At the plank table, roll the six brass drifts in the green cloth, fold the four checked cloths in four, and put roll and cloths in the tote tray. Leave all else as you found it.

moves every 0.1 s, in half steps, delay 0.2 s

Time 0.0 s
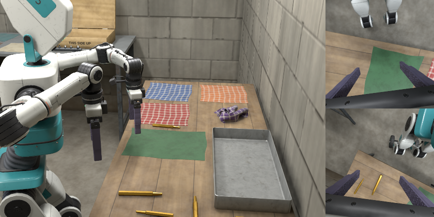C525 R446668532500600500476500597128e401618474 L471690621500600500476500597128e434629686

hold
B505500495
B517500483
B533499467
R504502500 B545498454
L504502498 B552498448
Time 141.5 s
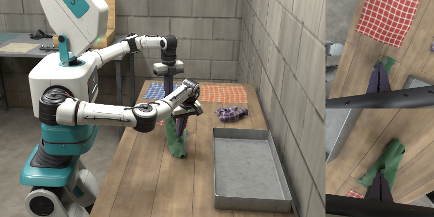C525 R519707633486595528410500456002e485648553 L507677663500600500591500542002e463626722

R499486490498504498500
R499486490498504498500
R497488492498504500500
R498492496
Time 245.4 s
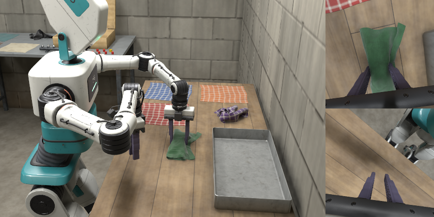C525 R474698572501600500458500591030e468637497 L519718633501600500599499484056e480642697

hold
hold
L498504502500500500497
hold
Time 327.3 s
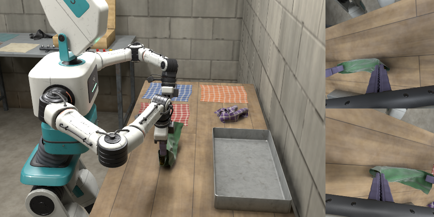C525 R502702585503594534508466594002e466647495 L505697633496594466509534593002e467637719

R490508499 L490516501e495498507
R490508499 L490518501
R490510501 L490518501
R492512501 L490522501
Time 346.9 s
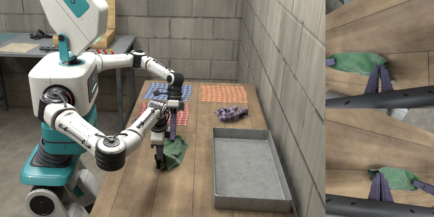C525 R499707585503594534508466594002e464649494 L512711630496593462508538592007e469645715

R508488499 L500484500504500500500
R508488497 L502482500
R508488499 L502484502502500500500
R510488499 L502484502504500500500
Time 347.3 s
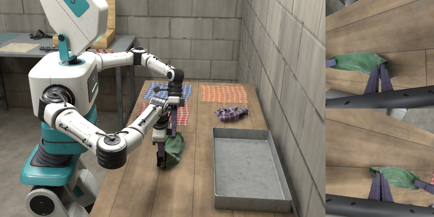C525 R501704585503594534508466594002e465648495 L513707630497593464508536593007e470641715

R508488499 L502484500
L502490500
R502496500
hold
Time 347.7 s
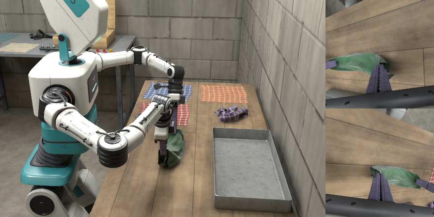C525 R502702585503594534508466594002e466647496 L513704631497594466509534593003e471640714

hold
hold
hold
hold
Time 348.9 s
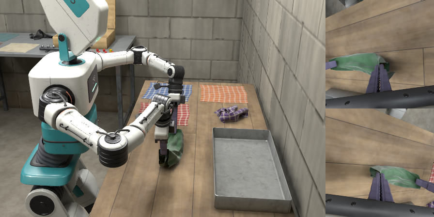C525 R503702585503594534508466594002e466647496 L513704631497594466508535593003e471640714

hold
hold
hold
hold
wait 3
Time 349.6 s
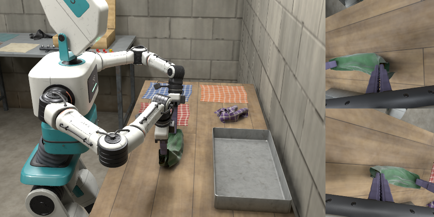C525 R503702585503594534508466594002e466647496 L513704631497594466508535593003e471640714

hold
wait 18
R500494500 L498492500
R500490500 L498486500
R502488498 L500484500
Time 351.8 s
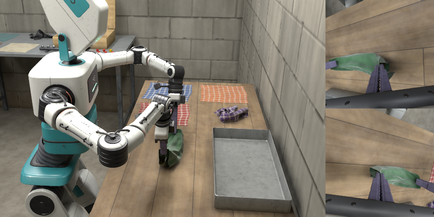C525 R503702585503594534508466594002e466647496 L513704631497594466508535593003e471640714

R502488498 L500484500
R502486500 L500484500
R502486500 L500482500
R502486500 L500482500
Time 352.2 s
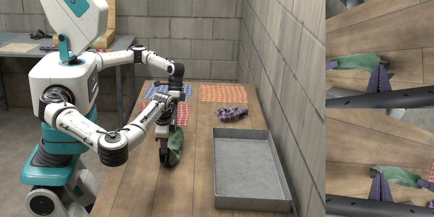C525 R503700585503594534508466594002e466646496 L513700631497594466508535593003e471638714

R502484500 L500484500
R502484500 L498484500
R502484498 L498482500
R502484498 L498482502
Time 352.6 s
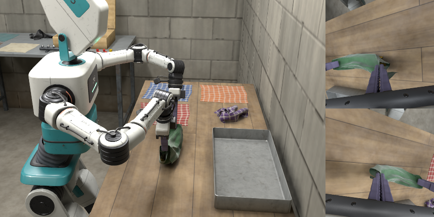C525 R504697585503594534508466594002e467645496 L513697631497594466508534593003e471637714

R502484498 L498484502
R500488500 L498488500
L498496500500500500495
hold
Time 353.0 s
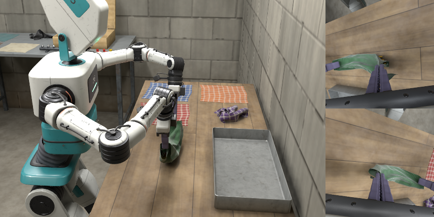C525 R504694585503594534508466594002e467644496 L513694631497594466509535593003e471636714

hold
hold
hold
hold
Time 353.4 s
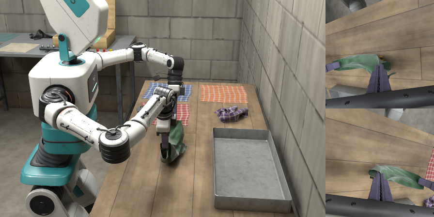C525 R504694585503594534508466594002e467644497 L513694631497594466509535593002e471636715

hold
hold
hold
hold
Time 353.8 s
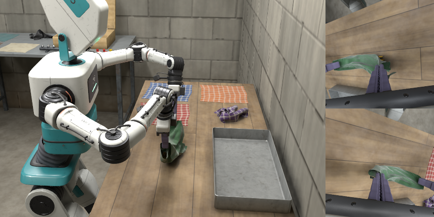C525 R504694585503594534508466594002e467644497 L513694631497594466509535593002e471636715

hold
hold
hold
hold
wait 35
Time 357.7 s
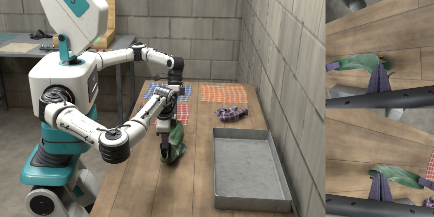C525 R504694585503594534508466594002e467644497 L513694631497594466509535593002e471636715

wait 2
R498504498 L498506502
R498510498 L496512502
R498514498 L496518500
R496516500 L494520501
R496518500 L492520503
R494520501 L492522503
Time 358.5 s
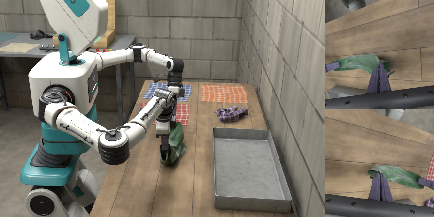C525 R504697585503594534508466594002e467645496 L512697631497594465509535593002e470637715

R492522501 L490524501
R492522499 L488524501
R492522499 L488522503
R490522501 L486522504e493502509
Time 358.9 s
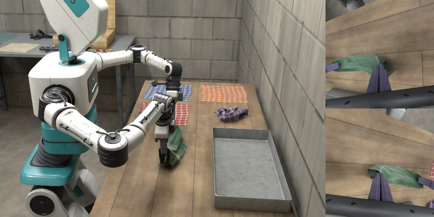C525 R503701585503594534508466594002e466647496 L510702631497594466509535593002e469639716

R490520501e495502495 L486522502
R490520499 L488520501
R492520499 L490520501
R492522501 L492518501
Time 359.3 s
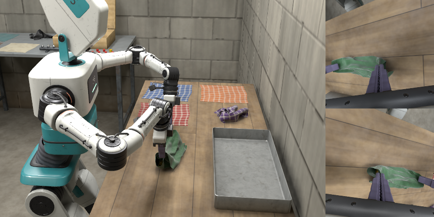C525 R501706585503594534508466594002e465649495 L507707632497594466509535593002e468640718

R494518501 L492516501
R494518501 L492514501
R494516501 L494514501
R494516501 L496514502
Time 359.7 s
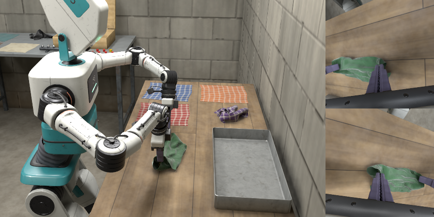C525 R499710585503594534508466594002e464650494 L505711632497594466509535593002e467642718

hold
L500502500
hold
hold
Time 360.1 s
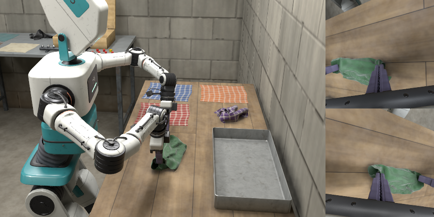C525 R498712585504594535508465593002e463651494 L504713632497594466509535593002e467643719

R497506494498500502520 L500498504500500500520
R497504492 L501496508
R499502490 L501494508
R499500490 L501494508
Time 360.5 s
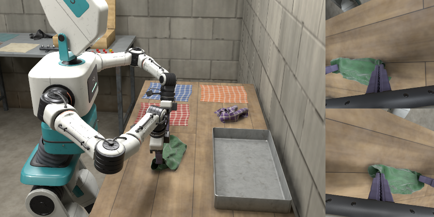C525 R498712585503594534508465593002e463651494 L504713633497594466509535593002e466643719

hold
R500498498
hold
hold
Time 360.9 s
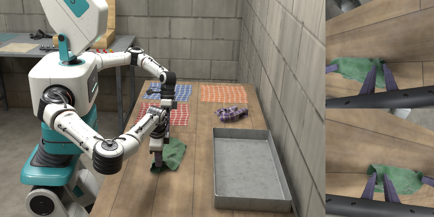C525 R498713583503594534509466594022e462651493 L505712634497594466509535593022e466643720

R501490492500500498512 L501492508500500500512
R502480484 L506482515
R506474479500500500500 L512474521
R511474477 L519474522502500500500
R520476478498500500500 L527478521
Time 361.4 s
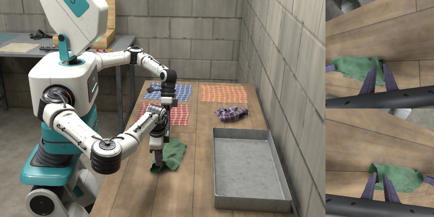C525 R498710581504594534508466594022e461650492 L505710636497594466509535593026e465642721

R524480481496500500500 L532480518504500502500
R524484483 L534482516
R524486485498500500500 L532486512502500500500
R521488488498500500500 L525488509502500500500
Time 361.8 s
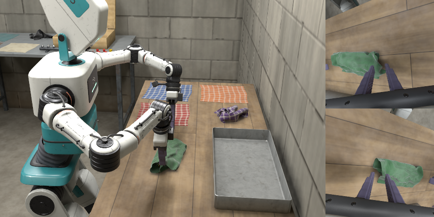C525 R503705576503595532508467594034e461648491 L512705641497595468509533594034e465640721

R515490492498500500500 L521490508
R509494495 L513494505502500498500
hold
hold
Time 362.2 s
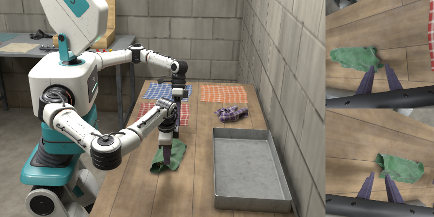C525 R507702574503595531508469595034e462646491 L517702643496595469509532594034e467639718

hold
R505508507492500501500 L504508496508500501500
R510516515484500502500 L507516491516500500500
R512522521480500502500 L509522487520500498500
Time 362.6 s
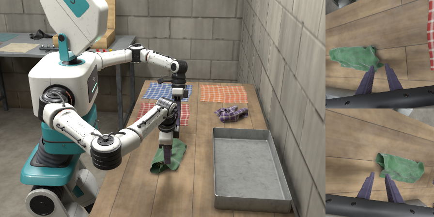C525 R507702574503595530509469595034e462646491 L517702643497595470509530595034e467638718

R513524525476500501500 L510524485522500497500
R515526526472500501500e552486570 L510526485528500497500e538486447
R517530526472500503500 L510530485530500497500e537486437
R512538521478500501500 L511536487522500497500
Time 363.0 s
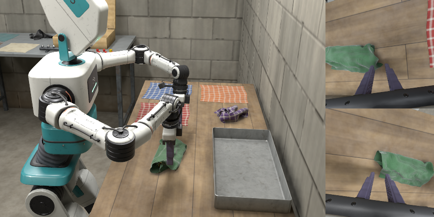C525 R510707579501599514509486599034e471646501 L519707640498599486509515599034e473637711

R508540515488500499500 L507540489512500499500
R503526508 L501528494
R500508502498500500500
hold
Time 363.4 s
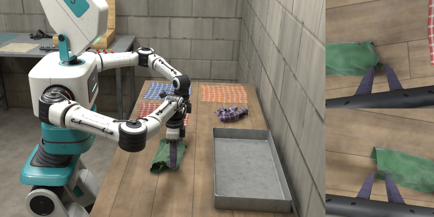C525 R512715583500600500509500600034e479645515 L521715637499600500509500600034e479637699

hold
hold
R500512500 L500510500
R500522502 L500520500
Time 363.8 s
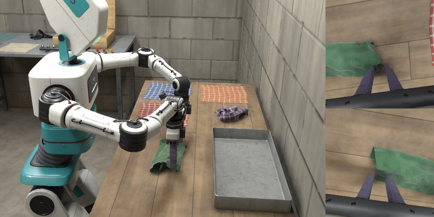C525 R512715583500600499509501600034e479646516 L521715637500600500509500600034e480638699

R500522500 L500524500
R500518500 L500520500
R500516500 L498520500
R502512500 L500520502
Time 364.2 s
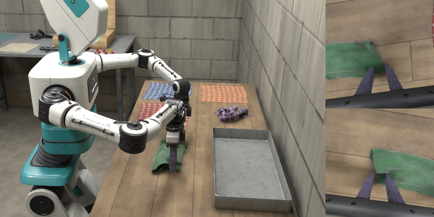C525 R512719583500600500509500600034e479648516 L521718637500600499509501600034e480639699

hold
R500506500 L498520502
R500506500500500500500
hold
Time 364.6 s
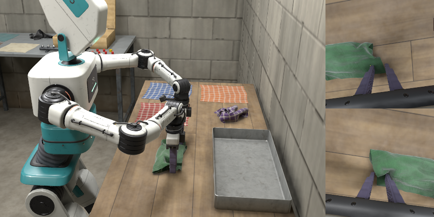C525 R512720583500600500509500600034e479649516 L521719637500600498509502600034e479640699

hold
hold
R500506500500500500497 L498520502504500500497
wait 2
R500504500498500502500 L498520504506498501497
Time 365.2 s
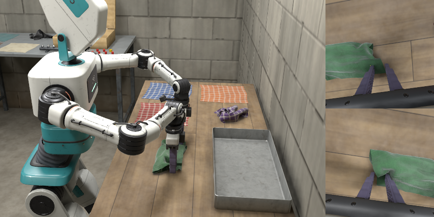C525 R512720583501600500509499600034e479649515 L521719637500600498510502600034e479640699

hold
L497520506504500500497
hold
L497520506504500502497
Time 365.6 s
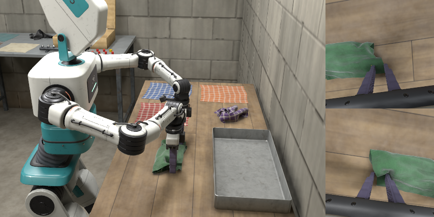C525 R512720583500600500509500600034e479649516 L521719637500600498509502600028e480640699

R502504500500500500497
L497520506504500502497
R500504498498500500497
L499518506506500499497
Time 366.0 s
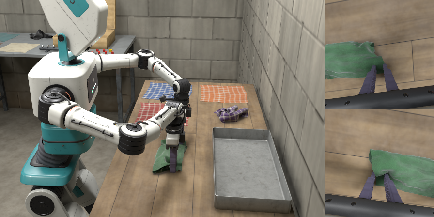C525 R512720583500600501509499600028e479649516 L521719636500600498509502600022e479640699

R502504498498500500497
L499520506504500500497
R502504498500500500497
L499520508504500502497
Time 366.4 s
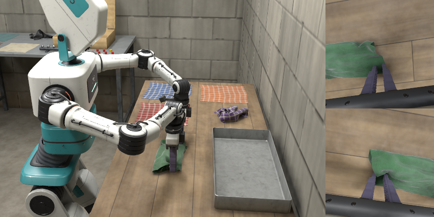C525 R512720583501600500509500600023e479649516 L521719636500600498509502600017e480640699

R500504498498500502497
L499520510504500500497
R502504498498500500497
L497520510506500501497
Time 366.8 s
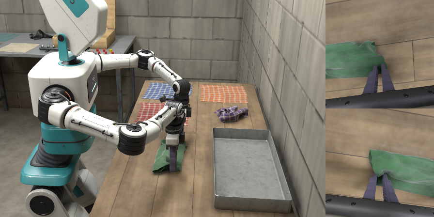C525 R512720583500600501509499600017e479649516 L521719636500600498509502600011e480640699

R502504498498500500497
L499520512
R500506496498500502497
hold
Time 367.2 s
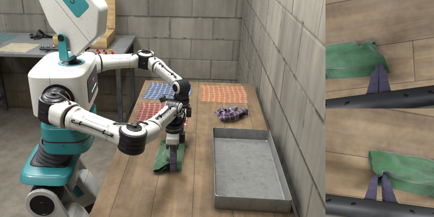C525 R512720583501600501509499600012e479649516 L521719636500600498509502600000e480640699

hold
R500504496498500500500
hold
R500506496498500500496
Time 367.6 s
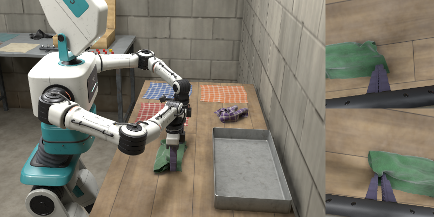C525 R512720583500600501509499600011e479649516 L521719636500600498509502600000e480640699

R500506496498500500508
R499506494498500502508
hold
hold
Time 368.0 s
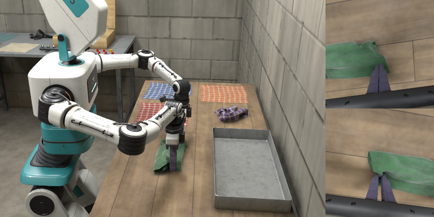C525 R512720584501600501509499600009e479649516 L521719636500600498509502600000e480640699

R502504496498500500508
hold
hold
hold
hold
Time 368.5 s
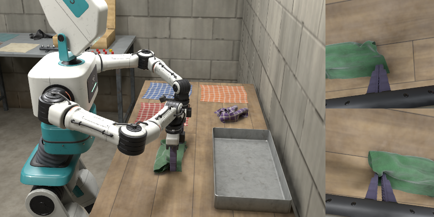C525 R512720583501600501509499600011e479649515 L521719636500600498509502600000e480640699

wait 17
R500504496
L499518512
hold
hold
hold
hold
R500502496498500502504
L499516512
hold
hold
R502502496496500500504
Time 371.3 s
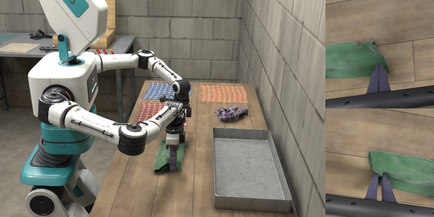C525 R512720583500600501509499600011e479649515 L521719636500600498509502600000e480640699

hold
R500504496498500500500
hold
hold
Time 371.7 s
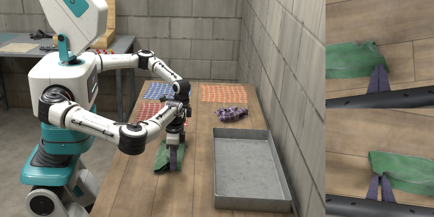C525 R512720583500600500509500600009e479649516 L521719636500600498509502600000e480640699

hold
hold
R500502496498500502490 L499502512504500500534
L499490512
R500500498 L504474504502504498500
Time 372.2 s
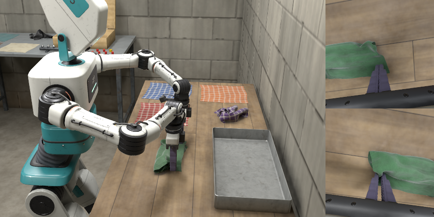C525 R512720583501600501509499600009e479649516 L521719636500600498509502600000e480640699

R500498498 L504468500502508500500
L502480502502518500500e502484498
L502494502500528500500e502490498
L502500500500532500500
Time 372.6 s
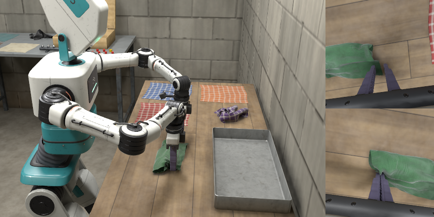C525 R512720583500600500509500600002e479649516 L521715637500600500511500599027e480638699

L502500500500534500500
L502500500500534500500
L502500502500532500500
L502500502500532500500
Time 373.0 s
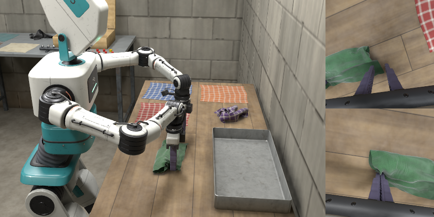C525 R512720583500600500509500600002e479649516 L522713637500600500535500594034e480637699

L502500500500534500500
L502500500500534500500
R500500500 L502500502500532500500
L502498502500532500500
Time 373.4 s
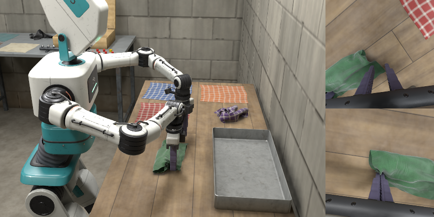C525 R512720583500600500509500600002e479649516 L522713638500600500557500582034e480637699

L502498502500534500500e500492502
L502500502500534500500
L502500500500532500500
L502502500500534500500
